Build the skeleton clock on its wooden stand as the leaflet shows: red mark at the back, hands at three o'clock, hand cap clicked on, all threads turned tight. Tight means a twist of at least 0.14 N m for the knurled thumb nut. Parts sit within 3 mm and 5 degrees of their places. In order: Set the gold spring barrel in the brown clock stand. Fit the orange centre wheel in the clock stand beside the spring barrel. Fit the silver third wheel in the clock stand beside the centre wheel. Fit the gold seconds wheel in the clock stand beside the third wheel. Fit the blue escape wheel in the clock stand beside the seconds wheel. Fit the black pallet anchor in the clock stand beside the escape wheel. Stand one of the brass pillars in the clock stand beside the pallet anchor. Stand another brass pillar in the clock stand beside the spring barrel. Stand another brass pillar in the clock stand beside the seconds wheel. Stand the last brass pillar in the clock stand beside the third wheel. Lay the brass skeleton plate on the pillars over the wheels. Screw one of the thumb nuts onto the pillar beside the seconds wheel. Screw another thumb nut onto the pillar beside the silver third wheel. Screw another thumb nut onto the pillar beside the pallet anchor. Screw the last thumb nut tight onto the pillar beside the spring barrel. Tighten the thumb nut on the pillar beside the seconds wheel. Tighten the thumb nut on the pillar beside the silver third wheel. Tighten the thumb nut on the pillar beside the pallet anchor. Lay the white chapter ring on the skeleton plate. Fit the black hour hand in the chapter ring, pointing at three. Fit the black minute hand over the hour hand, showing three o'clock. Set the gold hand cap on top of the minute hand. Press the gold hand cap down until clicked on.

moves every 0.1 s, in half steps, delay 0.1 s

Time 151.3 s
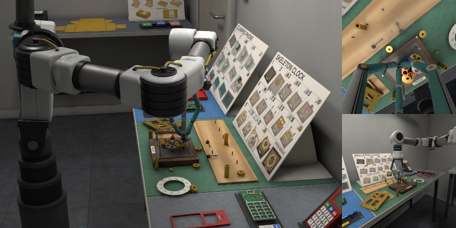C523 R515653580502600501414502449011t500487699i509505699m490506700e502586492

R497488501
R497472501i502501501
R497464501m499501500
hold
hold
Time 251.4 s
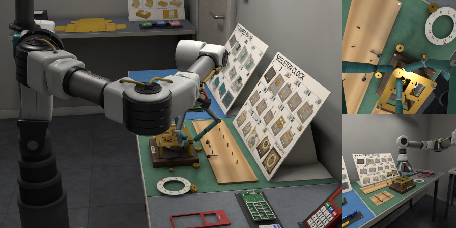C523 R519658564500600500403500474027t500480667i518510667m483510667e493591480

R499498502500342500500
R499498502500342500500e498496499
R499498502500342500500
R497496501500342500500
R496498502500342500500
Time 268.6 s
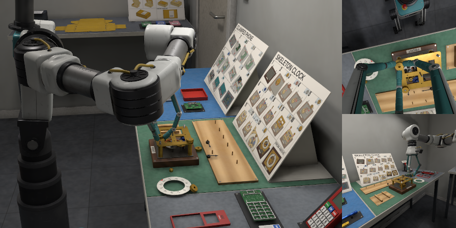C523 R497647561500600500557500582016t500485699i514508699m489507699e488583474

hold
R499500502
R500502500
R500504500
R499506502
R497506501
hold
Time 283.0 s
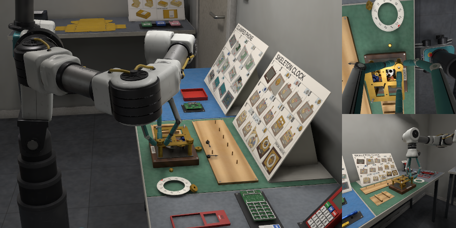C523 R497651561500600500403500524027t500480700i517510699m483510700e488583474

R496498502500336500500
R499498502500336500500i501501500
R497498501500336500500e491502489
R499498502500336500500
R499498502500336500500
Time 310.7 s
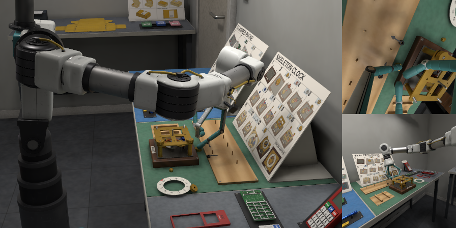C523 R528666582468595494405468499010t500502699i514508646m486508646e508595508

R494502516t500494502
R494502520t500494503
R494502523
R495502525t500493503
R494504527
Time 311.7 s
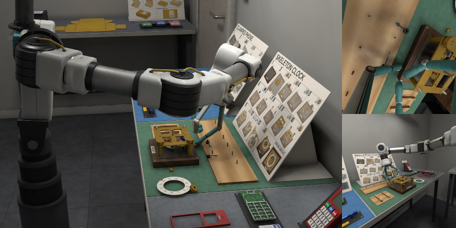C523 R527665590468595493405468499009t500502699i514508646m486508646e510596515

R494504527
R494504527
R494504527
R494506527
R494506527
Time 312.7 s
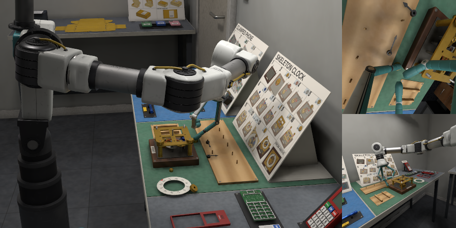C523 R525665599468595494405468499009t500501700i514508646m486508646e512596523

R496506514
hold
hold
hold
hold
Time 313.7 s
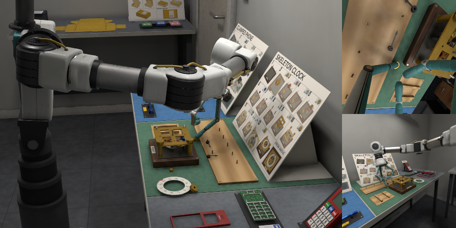C523 R525662601468595494405468499014t500491703i514508646m486508646e512595524

Rt500508497
Rt500508497
hold
hold
R498480503t500501500
R499464502
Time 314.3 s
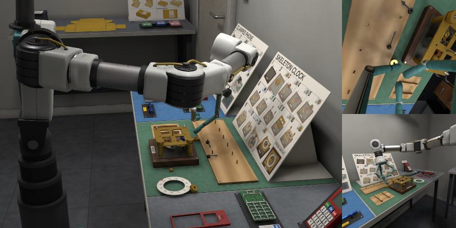C523 R525660600468595494405468499009t500499700i514508646m486508646e512593523

R498444503e503468502
R497438501e503456499
R497450501e503460499
hold
hold
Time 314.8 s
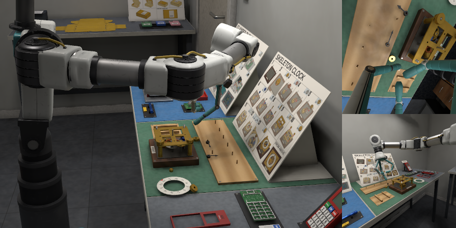C523 R525651601468595494405468499008t500500700i514508646m486508646e513587523

hold
hold
hold
Rt500495502i501501506m498501505
Rt500472507i513508528m487508527
Rt500447508i538523549m461523548
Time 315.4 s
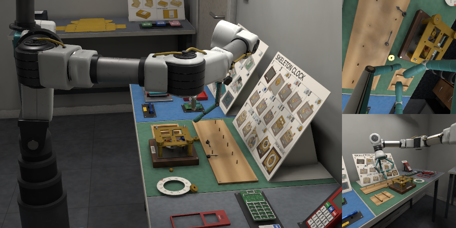C523 R525650601468595494405468499012t500497701i515508650m485508650e513586523

Rt500427501i556532544m444532544
Rt500446497i547527524m453527524
Rt500461492
Rt500480494i512507499m488507500
Ri507504499m493504499
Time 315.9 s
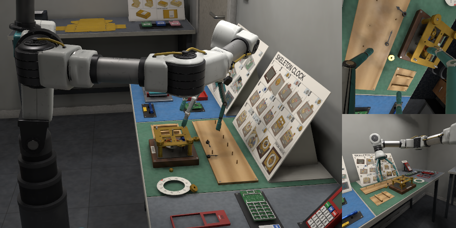C523 R525650601468595494405468499165t500411702i577544701m423544701e513586523

hold
R500492507510490492500t500505500i495497500m506497500
R505482518528474480500t500512500i490494500m510494500
R507480522536466471500t500512500i491495500m510494500
R505488518535468473500t500511500i491495500m509495500
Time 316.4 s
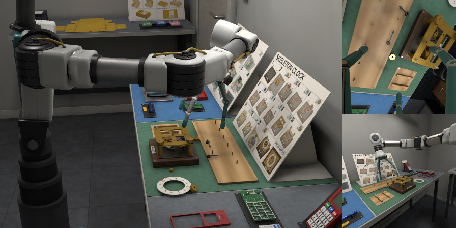C523 R526649602473596499404473490159t500413700i574543700m426543700e512586519

R501504510527476477500t500512500i491495500m509495500
R499514504522480481500t500511500i491495500m509495500
R496518502518482483500t500511500i491495500m509495500
R497518501516484484500t500511500i491495500m509495500
R496520499516484484500t500511500i491495500m510494500
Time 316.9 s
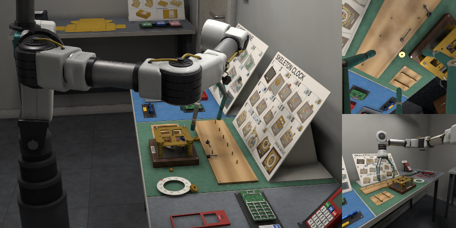C523 R528651605487598512405491471126t500431700i561535700m440535700e510588511

R496520499516484484500t500511500i491495500m510494500
R496520499516484484500t500512500i490494500m510494500
R496520499514484483500t500512500i490494500m510494500
R496522499514486483500t500512500i490494500m510494500
R496522499514484483500t500512500i490494500m510494500
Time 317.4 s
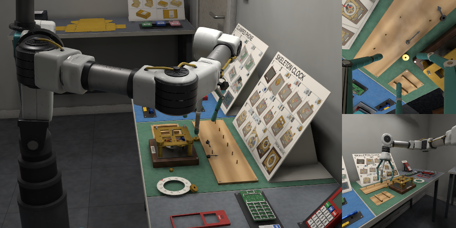C523 R528655605496598521408505461090t500450700i546526700m456526700e507592503

R496520499512488486500t500512500i490494500m510494500
R497518501t500505500i490494500m510494500
R496518502503496495500t500505500i495497500m505497500
R497520501i495497500m504498500
R497520501t500505499i496498499m504498499
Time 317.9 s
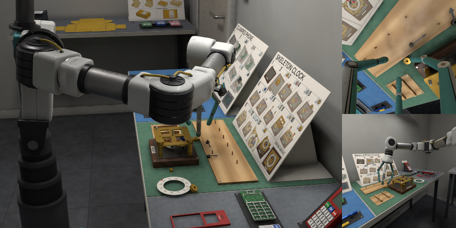C523 R528659605501596527411514456061t500464700i533519700m469518700e505594500

Rt500509498i490494497m511494497
Rt500501500i499500500m500500499
Rt500497501m497502501
hold
hold
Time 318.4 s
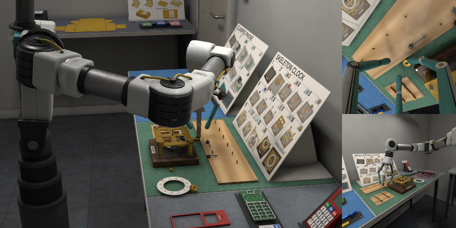C523 R528661605502596527412514455054t500466700i529517700m471517699e505595499

hold
R495506504
R495514504
R495522504
R495522504
R496516507
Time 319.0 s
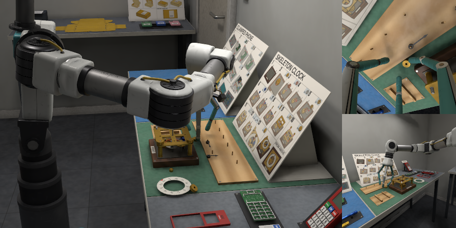C523 R528664605501596527412514456056t500466700i529517700m470517700e505597500

R493508510
R493502514
R492500516
R492498516
R492498516
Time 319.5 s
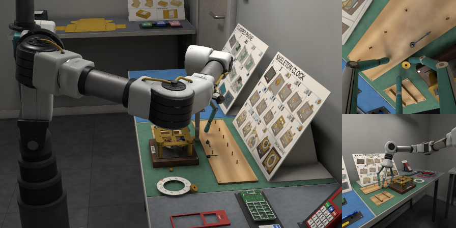C523 R527666607502596527412514455056t500466700i530517700m470517700e505597501

R492498516
R491498518
R491498518
R492498516
R496490507
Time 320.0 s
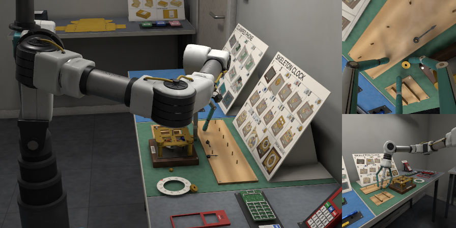C523 R525666610501596527412514455056t500466700i530517700m470517700e506598504

R500480500
R501468496
R501464496
R499472497
R498482499
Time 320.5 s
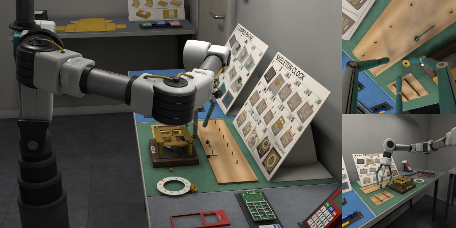C523 R526661610502596527412514456056t500466700i530517700m470517700e506596503

hold
hold
hold
hold
R496498499489474495500t500506500i495497500m505497500
R489500498478448490500t500512500i490494500m510494500
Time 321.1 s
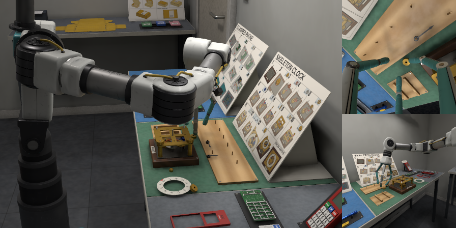C523 R526660609501596526413514454054t500467700i529517700m471517700e507595504

R487502498467426488500t500512500i489494500m511494500
R485504497465416488500t500504499i495497499m505497499e524468564
R488508497465418491500t500502500i499499500m501499500
R488510497469426496500t500503499i497498499m503498499
R491510499478450497500t500508499i492495498m508495498
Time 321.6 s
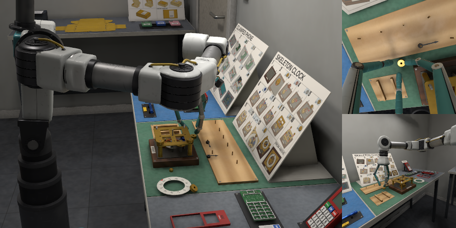C523 R523662607500600506448505415031t500478699i519511699m481511699e511590515

Rt500501500i499499500m501499500
R497500501494488498500m498501501
hold
hold
hold
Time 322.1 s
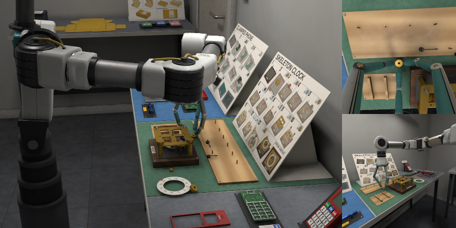C523 R523663607500600500459500409028t500480699i518510699m482510699e512589519

hold
R496502502
R496508502
R494512501
R497514501
R497512501
R497512501
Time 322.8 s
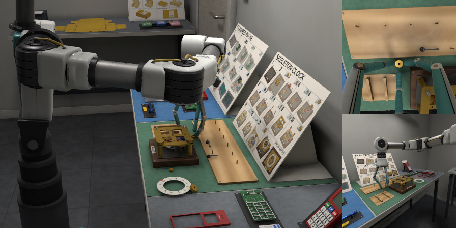C523 R523665607500600500459500409028t500480699i518510699m482510699e512590519

R497512501
R497512501
R497510501
R499508502
hold
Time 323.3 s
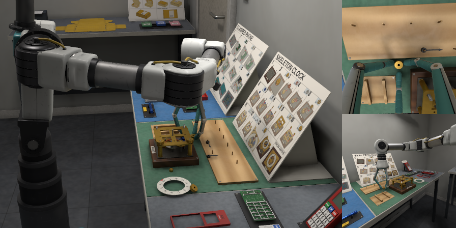C523 R523667606500600500459500409028t500480699i518510699m482510699e512591519

R498504503
hold
hold
hold
Rt500504500i496498500m503498500
R497500501i492495500
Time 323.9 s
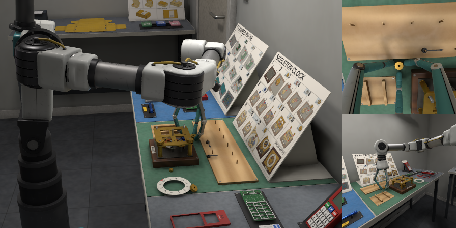C523 R523668607500600500459500409027t500480699i518510699m483510699e512592519

Rt500504500i496498500
Rt500499500i501500500m503498500
Rt500499500m503498500
Rm503498500
Rm503498500
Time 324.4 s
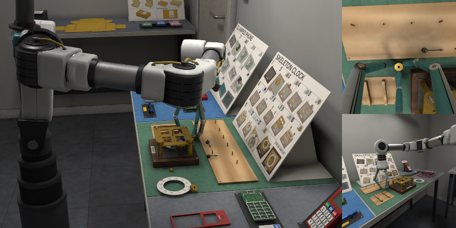C523 R523668607500600500459500409021t500482699i516509699m487508699e512592519

Rt500503499i495498499m503498499
R499500502t500508498i490495497m508495497
Rt500511496i486492495m512493495
Rt500510497m512493495
hold
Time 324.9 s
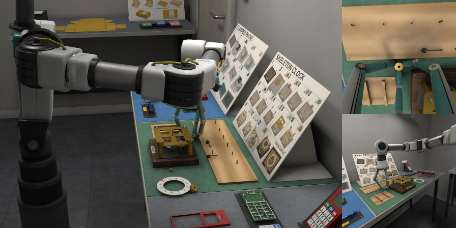C523 R523668607500600500459500409017t500484698i513508699m489507699e512592519

hold
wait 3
R497482501
R497466501500496500500
R499448502500480500500
R497442501500456500500
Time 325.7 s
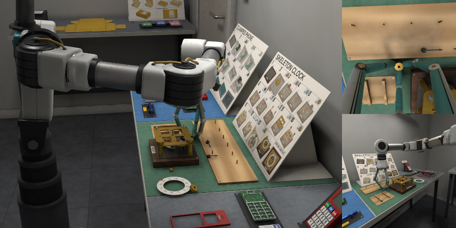C523 R523666607500600500460500408017t500484698i513508699m489507698e512590519

R497444498500428500500
R495454497500404500500
R494462491500390500500
R492466490500384500500
R492468487500380500500
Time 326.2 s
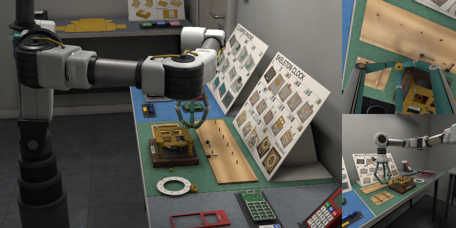C523 R522657606500600500512500401017t500484698i513508699m489507698e512586517

R491470484500380500500
R489472481500378500500e494486477
R487474479500378500500e493486478
R488476478499378502500e492488476
R487478477499380502500e492492476
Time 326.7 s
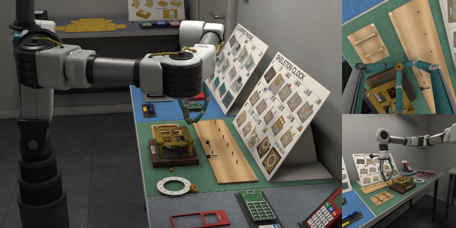C523 R521651602500600500580500439017t500484698i513508699m489507698e511583513

R487480477500380500500
R487480477500380500500
R487480477500378500500
R487480477500378500500
R486482474500378500500
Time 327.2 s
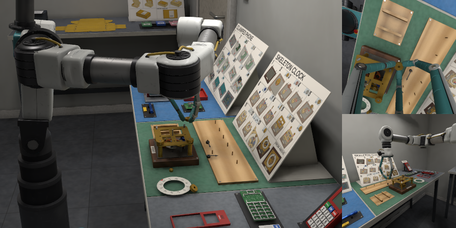C523 R519648597500600500599500515017t500484698i513508699m489507698e509582509

R486484474500380500500
R486494474500392500500
R487502477498410499500e490502472
R490506483498440499500e492500480
hold
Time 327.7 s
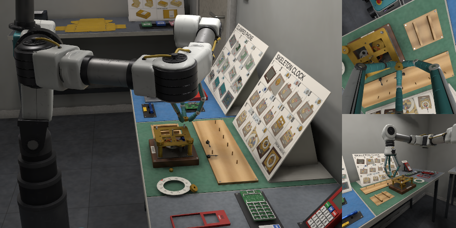C523 R517647592500600500564500577017t500484698i513508699m489507698e507583504

hold
hold
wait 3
R498498503
R498500503
R498504503
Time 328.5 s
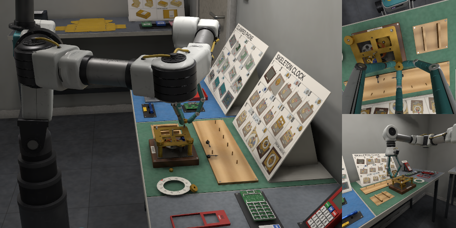C523 R516647591500600500557500582017t500484698i513508699m489507698e507582504

R498506503
hold
R496504502
hold
R497504501
